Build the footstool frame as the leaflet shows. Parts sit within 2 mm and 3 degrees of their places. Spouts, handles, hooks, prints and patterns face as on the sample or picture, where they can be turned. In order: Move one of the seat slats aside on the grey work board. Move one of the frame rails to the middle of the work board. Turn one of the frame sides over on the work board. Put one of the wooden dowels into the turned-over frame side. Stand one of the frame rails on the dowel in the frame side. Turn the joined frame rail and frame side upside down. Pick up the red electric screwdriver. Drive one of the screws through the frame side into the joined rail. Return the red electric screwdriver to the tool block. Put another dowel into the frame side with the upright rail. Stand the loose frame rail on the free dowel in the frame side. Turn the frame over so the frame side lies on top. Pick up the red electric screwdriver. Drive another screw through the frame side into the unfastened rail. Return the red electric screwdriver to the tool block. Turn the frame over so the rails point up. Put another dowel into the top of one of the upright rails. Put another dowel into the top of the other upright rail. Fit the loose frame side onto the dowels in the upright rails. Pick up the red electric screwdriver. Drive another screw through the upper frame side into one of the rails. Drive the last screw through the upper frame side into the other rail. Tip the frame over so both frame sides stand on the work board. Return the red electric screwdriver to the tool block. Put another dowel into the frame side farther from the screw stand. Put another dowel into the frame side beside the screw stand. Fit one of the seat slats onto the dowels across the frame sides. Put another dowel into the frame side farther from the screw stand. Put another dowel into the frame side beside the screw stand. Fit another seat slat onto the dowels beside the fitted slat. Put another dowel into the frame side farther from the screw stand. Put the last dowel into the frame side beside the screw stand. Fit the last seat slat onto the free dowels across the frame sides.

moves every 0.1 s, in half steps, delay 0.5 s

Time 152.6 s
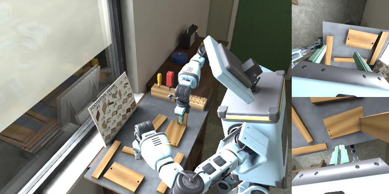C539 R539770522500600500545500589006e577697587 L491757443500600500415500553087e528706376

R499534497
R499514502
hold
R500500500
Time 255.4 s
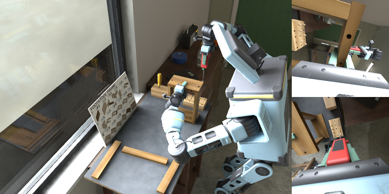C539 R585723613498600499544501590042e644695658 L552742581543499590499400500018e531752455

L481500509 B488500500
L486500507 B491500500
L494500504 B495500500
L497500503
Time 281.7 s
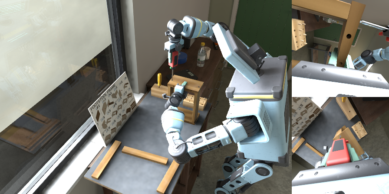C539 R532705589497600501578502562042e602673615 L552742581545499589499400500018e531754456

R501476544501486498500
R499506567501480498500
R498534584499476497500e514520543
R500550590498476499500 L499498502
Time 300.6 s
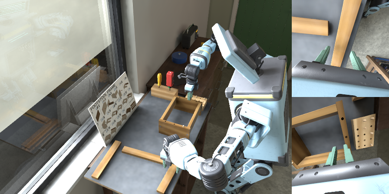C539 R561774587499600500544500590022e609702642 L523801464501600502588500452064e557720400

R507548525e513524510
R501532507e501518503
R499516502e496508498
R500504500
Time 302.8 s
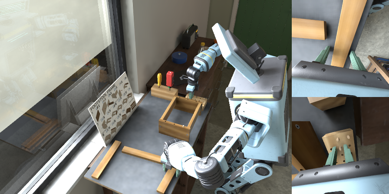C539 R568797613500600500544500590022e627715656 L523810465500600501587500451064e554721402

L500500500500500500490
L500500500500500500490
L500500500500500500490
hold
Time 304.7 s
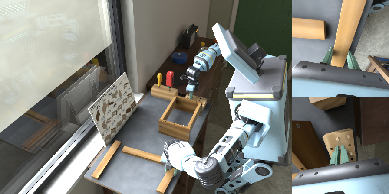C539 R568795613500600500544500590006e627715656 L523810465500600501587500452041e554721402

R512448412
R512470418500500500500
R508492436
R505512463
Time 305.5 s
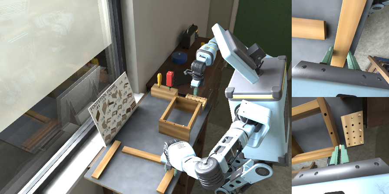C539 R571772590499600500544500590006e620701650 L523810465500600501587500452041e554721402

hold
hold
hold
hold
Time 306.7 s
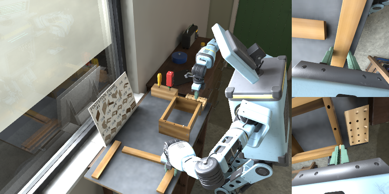C539 R572775586499600500544500590006e616702648 L523810465500600501587500452041e554721402

R500518500
R500520500
R500522500
R500526500
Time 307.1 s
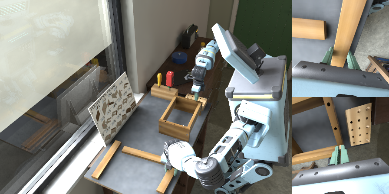C539 R572778586499600500544500590006e615704647 L523810465500600501587500452041e554721402

R500526500e493504495
R500522500e496504498
hold
hold
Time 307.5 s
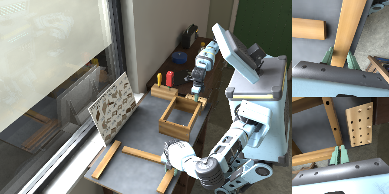C539 R572781586499600500544500590006e615705647 L523810465500600501587500451041e554721402

hold
R500510500
R500504500501500498516
R500502500
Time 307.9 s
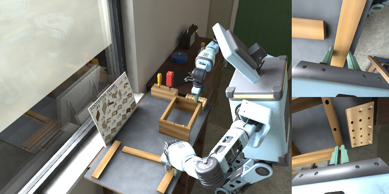C539 R572782586499600500544500590006e614705647 L524810465500600501587500451041e554721402

hold
R502500501
R502498501 L502498501
R500488500 L502490501
R499476502 L500476500
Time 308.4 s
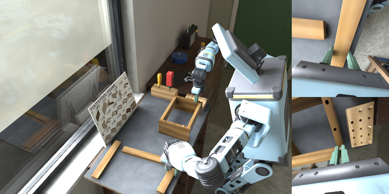C539 R572782586499600500544500590014e614705647 L524810465500600501587500451041e554721402

R504460511 L499454502
R509446526 L502434505
R518442554 L506418516
R526446577e583480540 L514410528
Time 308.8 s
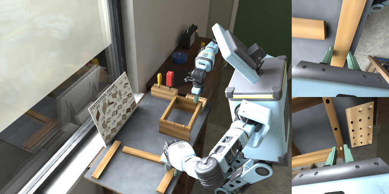C539 R572782586500600501544499590022e614705647 L523810465500600501587500451041e554721402

R530448592e595486542 L520412548
R532450597498500499500e598494536 L525420563500498500500
R532454597e594504530 L529438574
R531454599e589502521 L533448584
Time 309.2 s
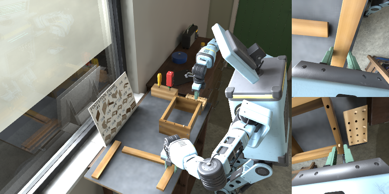C539 R573774589500600501544500590022e618702649 L523801465500600501587501452041e556720400

R531454599 L536462592500498500500
R533458599 L537474595
R534458598 L538482597501498498500
R531458594 L539486600
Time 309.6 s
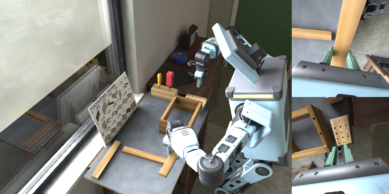C539 R579762607499600500544500590022e637699657 L527782475500600501588501452041e553717403

R524468576 L538492597500498500500
R518476558 L538496597
R515478550 L537498599502498501500e466482614
R513482545e518498499 L538500597e476484614
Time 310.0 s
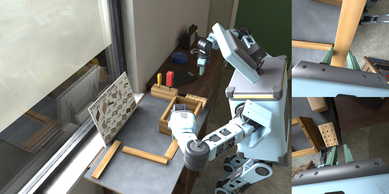C539 R586752628500600499544501590022e656701661 L535773494500600500588501453041e540709417

R508490527 L539500600502498501500e485488615
R503494508 L537502599e494492615
L538508597e500500611
L538512593501498498500e506506605
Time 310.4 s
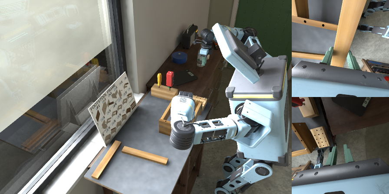C539 R592744645500600499544501590022e666703662 L544771515500600500589500454041e529704441

L532514582
L525520563
L516522538502500501500
L505520518
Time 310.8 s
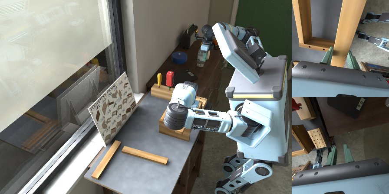C539 R594742652500600500544500590022e669703662 L552772537500600501590501456041e525701466

L500512504
R500500500 L500504500
hold
hold
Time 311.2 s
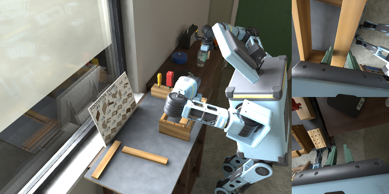C539 R594742652500600500544500590022e669703662 L559775554501600500590500457041e527704486

hold
hold
hold
L500502500498498499500
L499506502
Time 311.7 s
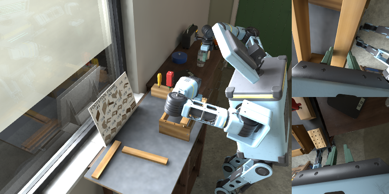C539 R594742652500600500544500590022e669703662 L560778557500600501590500457041e527705489

L499510502499498497500
L500512500
L501514498
L501516498
L500516500
L498520499
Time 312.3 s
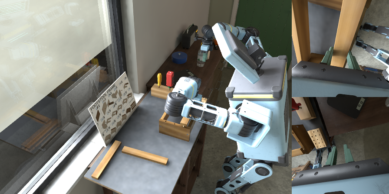C539 R594742652500600500544500590022e669703662 L560779557501600500591499458041e527706489

L498524499
L498526499
L498532499
L498538499e499514506
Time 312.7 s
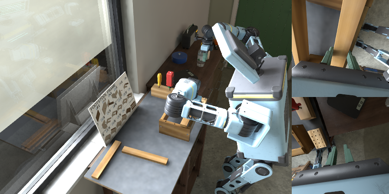C539 R594742652500600500544500590022e669703662 L560782557501600500591499458041e527708489

L498540499
hold
hold
L498528499
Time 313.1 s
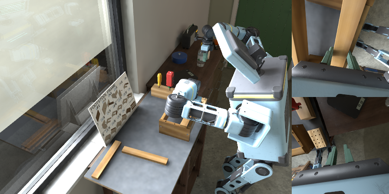C539 R594742651500600500544500590022e669703662 L560783557501600500591499458041e527709490

L498516499
L498506499
L498500499500500500510
L500500500500500500506
R499502497 L501496498
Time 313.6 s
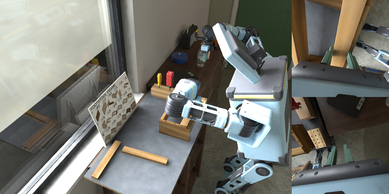C539 R594742651500600500544500590022e669703662 L560783557501600501591499458041e527708490

R490514489 L503488499
R479528478 L498476499
R473536471 L490458493498506499500
R472540468 L478446481498512499500
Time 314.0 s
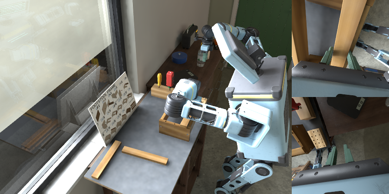C539 R594742652500600500544500590022e669703662 L560783557501600501591500458051e527708490

R462550457 L456456461501526498500
R451564446 L435476443501538498517e488490418
R445574441 L424494434500544500500
R447576442e429506493 L422506433500546500500
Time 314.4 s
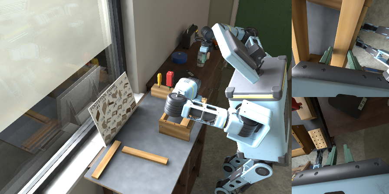C539 R591745649500600500544500590022e667703662 L560780557501600501591499458047e527706489

R449576443e426508490 L422514433498546499500
R449576443e423516486 L422518433498546499500
R449576443e421518481 L424524434500546500500
R450576445 L422524433500546500500
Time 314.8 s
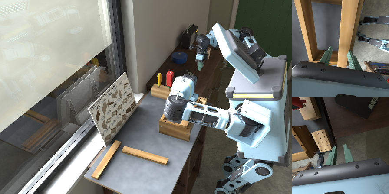C539 R583756640500600500544500590022e657703662 L551771549501600501581499442054e525703477

R458572456 L423526436500546500500
R469566465 L424530434500546500500
R481546479 L423530436500546500500
R492530492 L425530437500546500500e512514457
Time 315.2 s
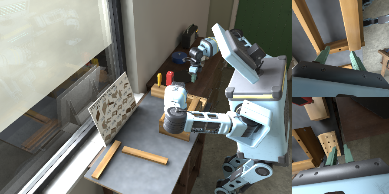C539 R572772628500600500544500590022e641706660 L534773535502600500557499418064e524706459

R498516499 L426532435500546500500e512512464
R500506500500498500500 L426536435500546500500e509518469
L427542438500544500500e508522477
L428546440500542500500e504522486
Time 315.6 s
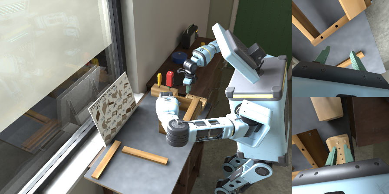C539 R562788617500600500544500590022e626711655 L517779520502600501526500404064e526711445

L440548452502536501500e503520493
L458554462500528500500
L475540478501516503500
L491532492499506502500
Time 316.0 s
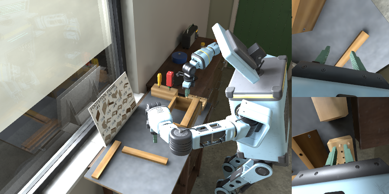C539 R561792616500600500544500590022e624714654 L501786506502600501493501400064e529715437

L496516498
hold
L502500501500500500500
hold
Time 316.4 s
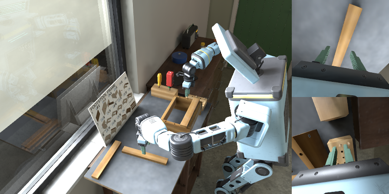C539 R561791616500600500544500590022e624713654 L488796495502600501467501406064e529719435

L500500500
R501508498499500502500
R501518498
R500522500
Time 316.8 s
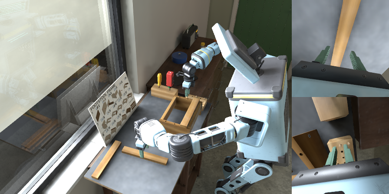C539 R561792616500600500544500590022e624713654 L486801494501600500464501407064e529722435

R500520500
R500516500
R500512500
hold
hold
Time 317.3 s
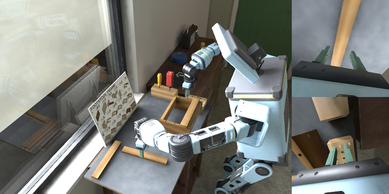C539 R561793616499600500544501590022e625714655 L486801494501600500464501407064e529722435

R500500500502500501478
hold
hold
hold
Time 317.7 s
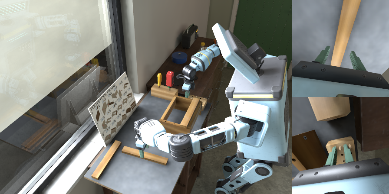C539 R561797616499600500544501590022e624716654 L486801494501600500464501407064e529722435

hold
hold
R500488500
R500472500
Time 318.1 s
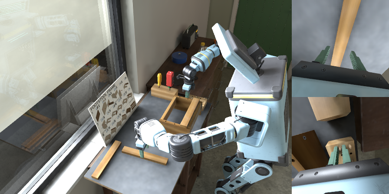C539 R561797616499600501544500590007e624716654 L486801494501600500464501407064e529721435

R499448497e504470500
R499430493e506460501
R491416476e496458494
R485414454e478458481
R474426430e455460467
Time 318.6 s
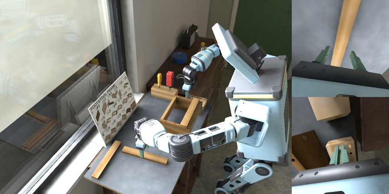C539 R561796616499600501544500590006e624716654 L486801494501600500464501407064e529722435

R467446411e439470456
R463466401e429478447
R461476398e430482441
R463488394e428492434
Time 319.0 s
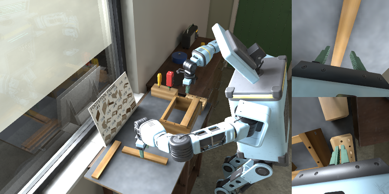C539 R561782614499600500544500590006e625709654 L487801494501600500464501407064e529722435

R461490394e431494428
R460500396e433498423
R460502396e437504418
R459500393e442504412
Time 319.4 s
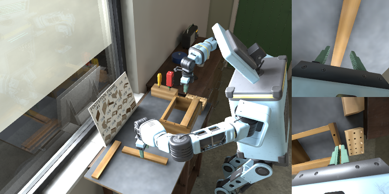C539 R554769596499600501544500590006e613701645 L486801494501600500464501407064e529722435

R461506394e449508408
R462512396e454514406
R461510398e460516402
R468520408e466526409
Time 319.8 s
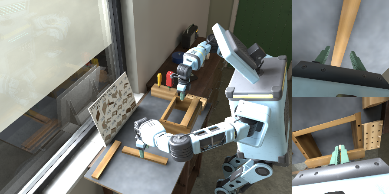C539 R546768573499600501544500590006e597700629 L487801494501600500464501407064e529722435

R473524427e476522424
R482526455
R494522480
R498514495
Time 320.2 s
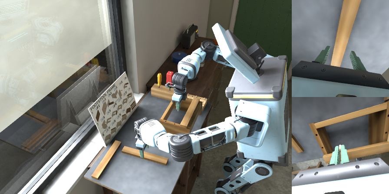C539 R537768550499600500544500590006e586702609 L486800494501600500464501407064e529721435

hold
hold
hold
hold
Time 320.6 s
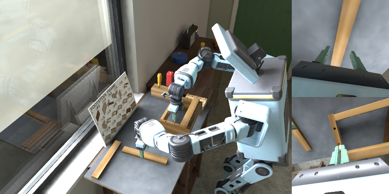C539 R532773533499600500544500590006e580706593 L486801494501600500464501407064e529722435

hold
hold
R501504503
R503510503
R502514501
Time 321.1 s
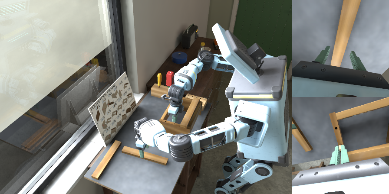C539 R532775533499600500544500590006e580707592 L486801494501600500464501407064e529722435

R500514500
R500516500
R500520500
R502522501
R502524501
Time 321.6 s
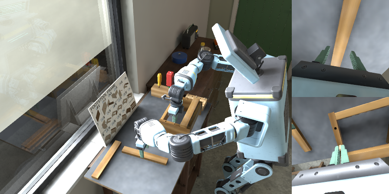C539 R532776533499600500544500590006e580708593 L486801494501600500464501407064e529722435

R502526501
R502528501
hold
R502520501
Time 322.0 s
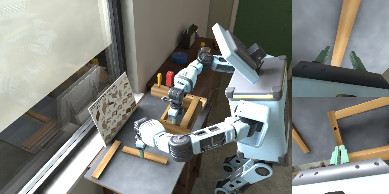C539 R532780533499600500544500590006e580710592 L486801494501600500464501407064e529722435

hold
hold
R502510501
R502502501501500498516
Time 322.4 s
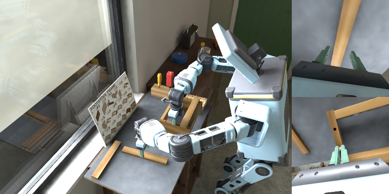C539 R532782533499600500544501590006e580712592 L487801494501600500464501407064e529722435

R502500501
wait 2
R500498500
R500488500
R499476502
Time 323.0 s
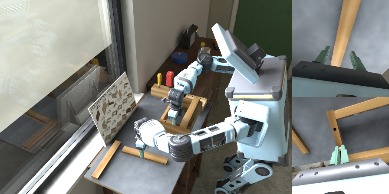C539 R532782533499600500544500590013e580712592 L486801494501600500464501407064e529722435

R503464508
R509456519e508466521
R524460545
R538472569
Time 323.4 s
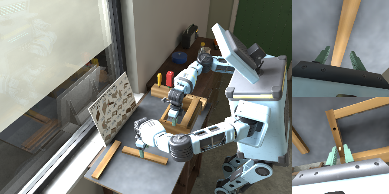C539 R532782533499600500544500590022e580712592 L486800494501600500464501407064e529722435

R548484586
R553488593e540480594
R555492594e550480596
R555496594e554486591
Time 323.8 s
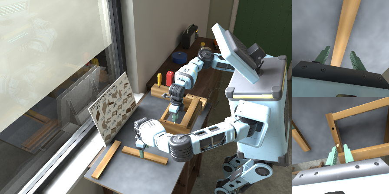C539 R533773536499600500544500590022e581707595 L486800494501600500464501407064e529722435

R554498596e558494586
R554498596e566494583
R554500596e572496579
R555506594e575502574
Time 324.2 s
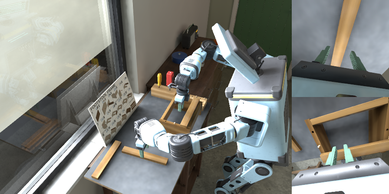C539 R544770555499600500544501590022e588702614 L486801494501600500464501407064e529722435

R554508596e578506567
R553512593e582512562
R551520592499500497500e584516556
R552532590
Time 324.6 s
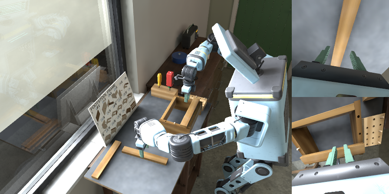C539 R555769575499600500544501590022e601699633 L486800494501600500464501407064e529721435

R547544584
R542556573
R530562550
R518564530
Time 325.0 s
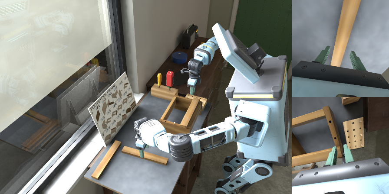C539 R567771596499600500544500590022e618701649 L486800494501600500464501407064e529721435

R507552514e503518503
R502534505
R499514502
R500504500
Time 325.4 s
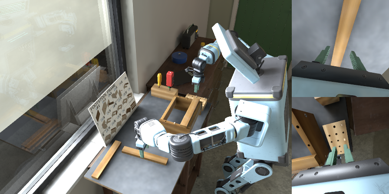C539 R577782613500600499544501590022e636707658 L486801494501600500464501407064e529721435

hold
hold
R500500500
hold
